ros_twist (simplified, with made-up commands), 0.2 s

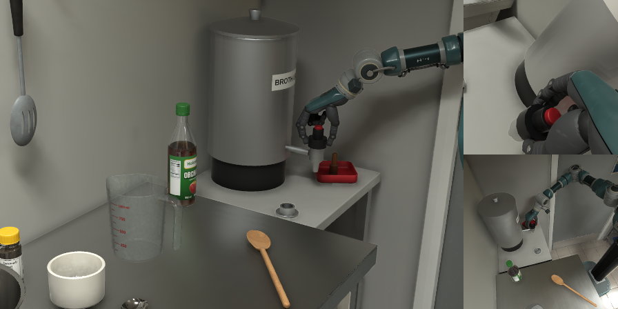R 511 -382 148, 0 1 -100, 98 18 0, 42, tips 15 18 125, 24 75 126, 6 75 125, -10 40 66, -22 39 59. Base. Camera -52 1382 776, 39 -85 -35, -91 -42 3

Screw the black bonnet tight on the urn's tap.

twist: {linear: {x: 0.001, y: 0.000, z: 0.005}, angular: {x: 0.00, y: 0.00, z: -0.37}}
gripper: {position: 0.027}
thumb: {thumb_x: 0.005, thumb_y: 0.006, thumb_z: -0.009}
index: {index_x: 0.001, index_y: 0.016, index_z: -0.004}
middle: {middle_x: 0.000, middle_y: 0.016, middle_z: -0.004}
ring: {ring_x: -0.001, ring_y: 0.001, ring_z: -0.009}
little: {little_x: 0.003, little_y: 0.001, little_z: -0.007}
cmd_vel: {linear: {x: 0.000, y: 0.000}, angular: {z: 0.00}}
